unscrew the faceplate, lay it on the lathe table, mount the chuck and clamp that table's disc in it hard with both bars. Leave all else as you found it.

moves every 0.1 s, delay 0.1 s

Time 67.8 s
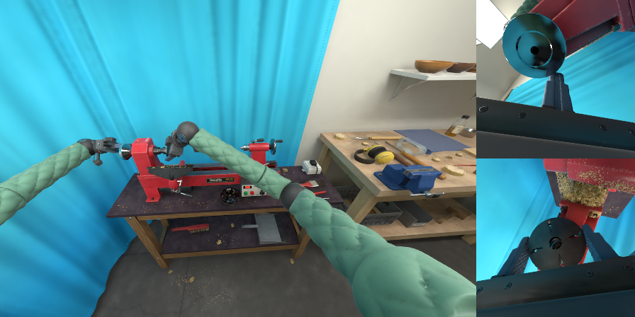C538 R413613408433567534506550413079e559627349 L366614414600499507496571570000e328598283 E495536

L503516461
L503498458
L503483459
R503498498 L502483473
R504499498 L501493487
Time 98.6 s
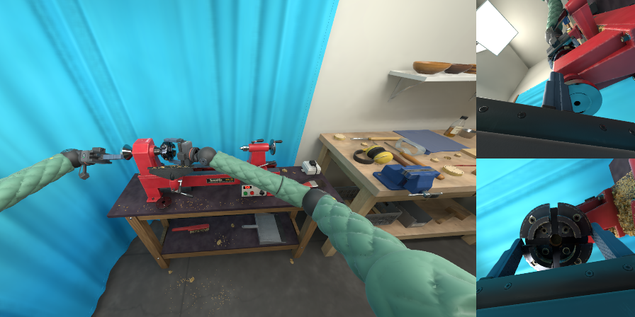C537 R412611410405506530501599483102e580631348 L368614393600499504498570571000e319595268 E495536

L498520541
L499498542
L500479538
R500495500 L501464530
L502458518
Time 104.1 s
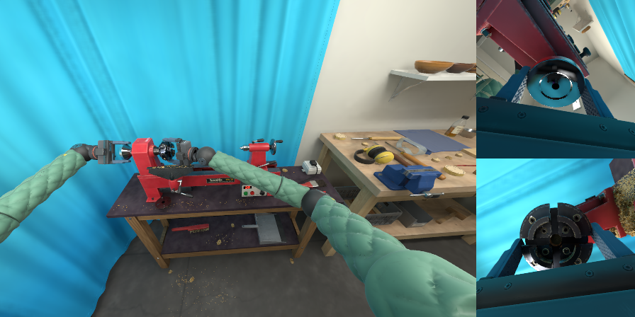C538 R412610408405507530501599483102e580632345 L370610403600501505498410545077e329612273 E495536

L501497499556500501500
L501497499557500500500e517521511
L501496499553500500500
L501496499532500499500
hold
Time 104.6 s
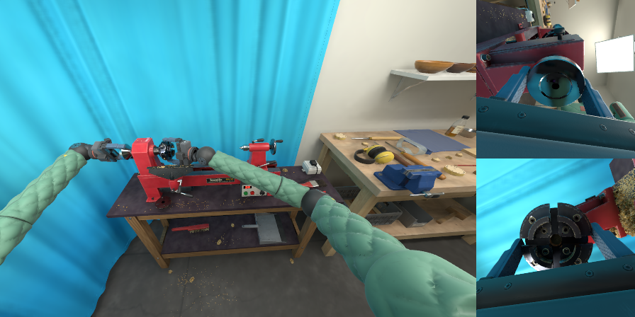C538 R412610408405506530501599483102e580632346 L370610403600503506505413451077e333620274 E495536

L501496498503501497500
hold
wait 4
L502495498
hold
hold
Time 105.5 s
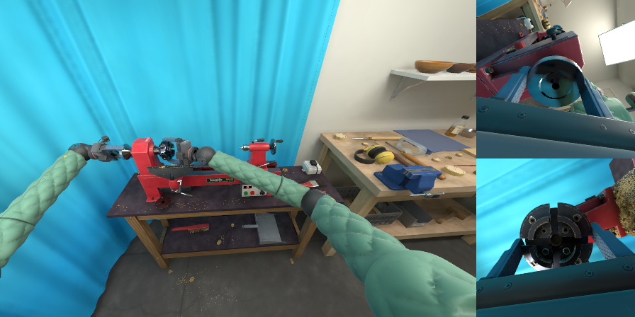C538 R412610408405507530501599483102e580632345 L370610403600502507505416447077e334620274 E495536

L502495498523501499500
L502495498546502500500
L502495498556502501500
L502495498552502500500
L502495498533503499500
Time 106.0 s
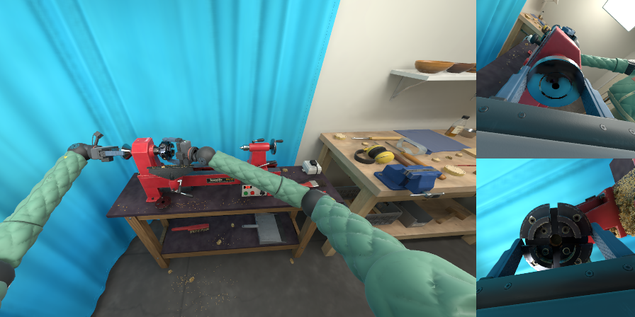C538 R412610408405506530501599483102e580632345 L370610403600502508508472404077e339628275 E495536

hold
hold
hold
L502495498524503500500
L502495498547503501500
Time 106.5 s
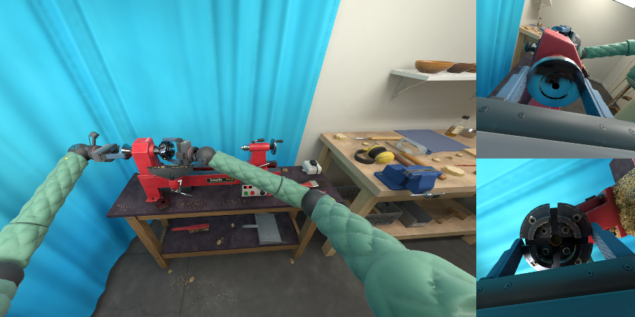C538 R412610408405506530501599483102e580632345 L370610403600501508508495400077e342630276 E495536

L502495498556503502500
L502495498552503502500
L502496498534503501500
hold
L502496498
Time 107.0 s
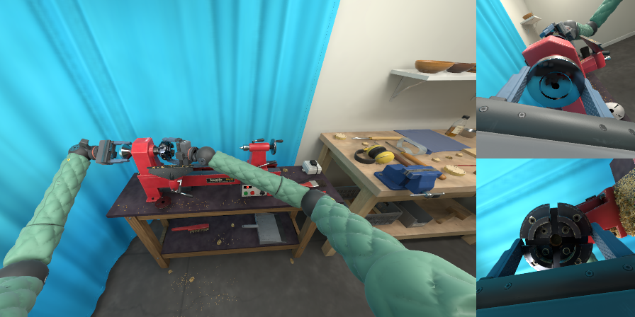C538 R412610408405506530501599483102e580632345 L370610403600499507506561421077e349637279 E495536

hold
L502496498501501501511
hold
hold
hold
L501499499496501500500
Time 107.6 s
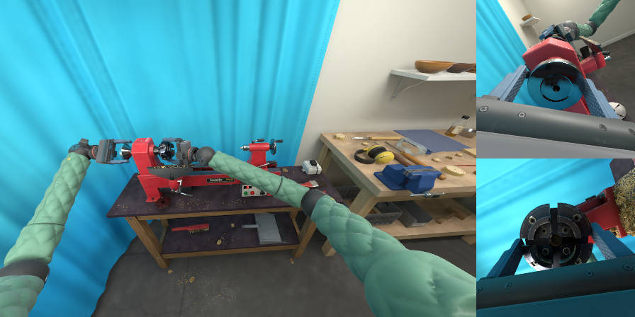C538 R411610408405506530501599483102e579632346 L370609403600499506505562421088e349637280 E495536

L501499499477501499500
L501499498456500499500
L500498498447500498500
L501498498444500498500
L501498499443500498500
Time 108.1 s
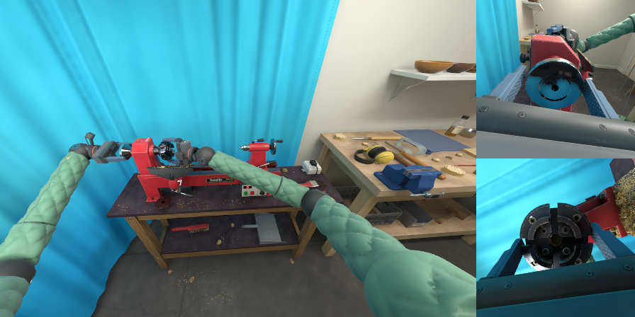C538 R411610408405506530501598483102e580632346 L370610403600500505505491401088e342630277 E495536

L501498499445500498500
L501498499446500497500
L501498498445500498500
L501497499444500498500
L501497499444500498500
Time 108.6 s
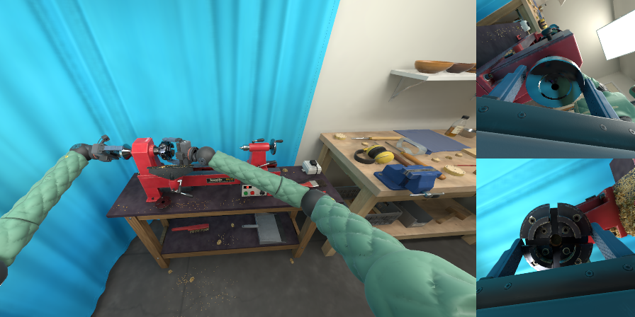C538 R412610408405506530501599483102e580632346 L370610404600499505501406467088e334619275 E495536

L502498498445500498500
L501497498444500498500
L501497499444500498500
L501497499449500498500
L501498499467500499500
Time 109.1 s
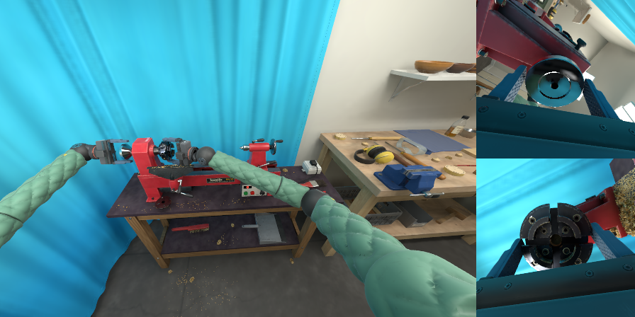C538 R412610408405506530501599483102e580632346 L370609404600499505497416555088e328609273 E495536

L501498498488500500500
hold
L502497499500500500460
L502498499500500500460
L501498499501500500460
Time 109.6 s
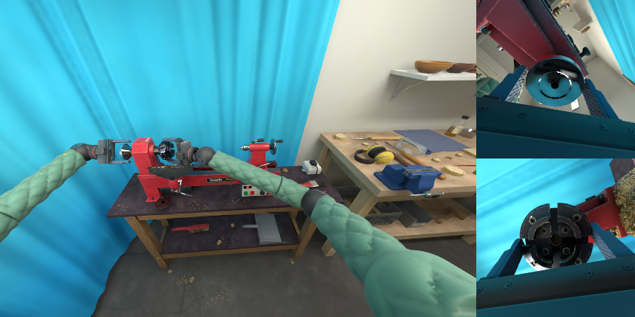C538 R412610408405506530501599483102e580632346 L370610403600500505496423564077e327608273 E495536

L501496499501500500490
L501497499504500500490
L501496499524500501490
L501496499545499502500
L501496499555499502500
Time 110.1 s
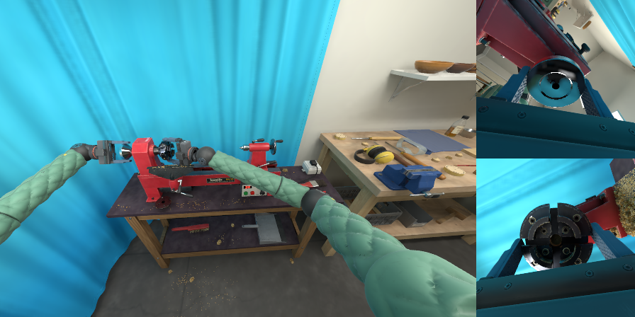C538 R412610408405506530501599483102e580632346 L370610403600501505499406535077e329611273 E495536

L501496499556499502500
L501496499556500501500
L501495499557500500500
L501495499557501500500
L501495499556501500500
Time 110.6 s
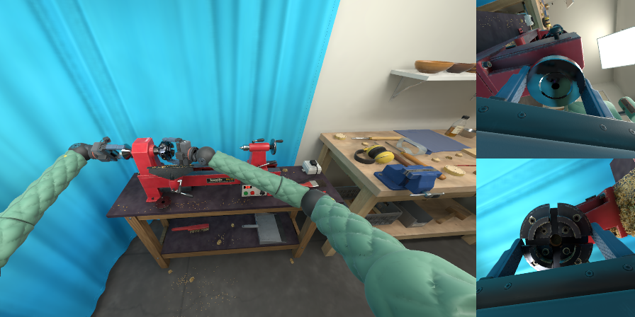C538 R412610408405506530501599483102e580632345 L370610403600502507506422438077e335622274 E495536

L502495499558502500500
L502495499554502500500
L502495498534502500500
hold
L501495498505503499500
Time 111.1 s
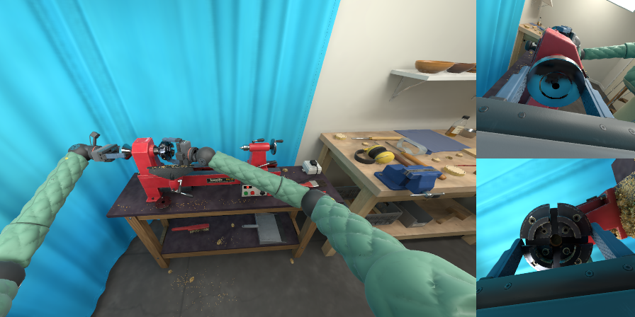C538 R412610408405505530501599485102e580632345 L370610403600501508508479402077e341630275 E495536

hold
hold
R502496500493501500500
R502496500488501500500
R502496500484500500500
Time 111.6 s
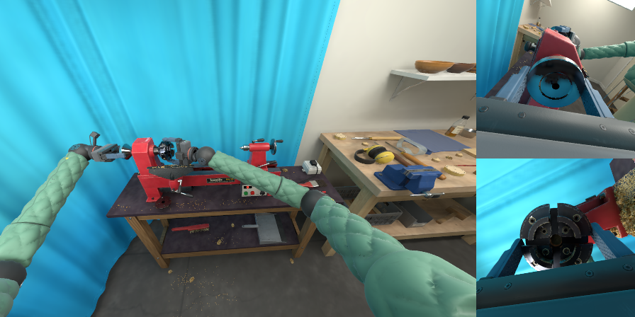C538 R411610408405508530501598479102e579632345 L370610403600501507507480402077e341630276 E495536

R502496500482500500500
R502496500483500500500
R502496499485500500500e490497503
R502496499490500500500
hold
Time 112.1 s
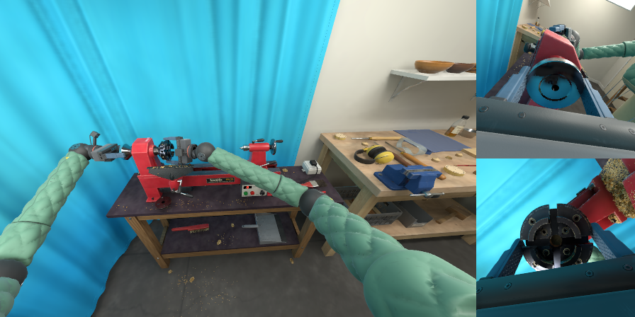C538 R411611408405516527503591458102e577632346 L370610404600500506506480402077e341629277 E495536

hold
R502497499496501500510 L501498498503501500516
hold
hold
hold
R505500498 L500498499
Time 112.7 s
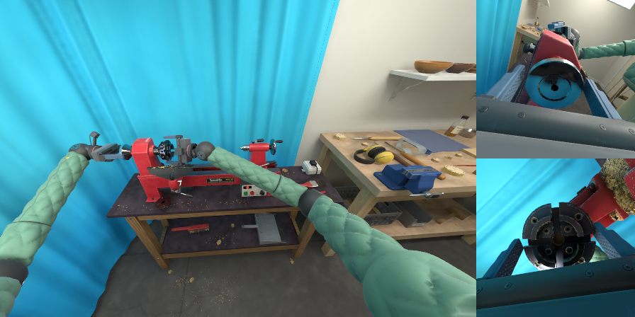C538 R411610409405516527503590456110e577632346 L370610404600500506506482402093e341630278 E495536

R511498496 L499498499
R520494492501499499500 L493498498
R529490488504498499500 L484497497
R536483485511494499500 L478495497497500500500
R538475481521489498500 L478492498492499501500
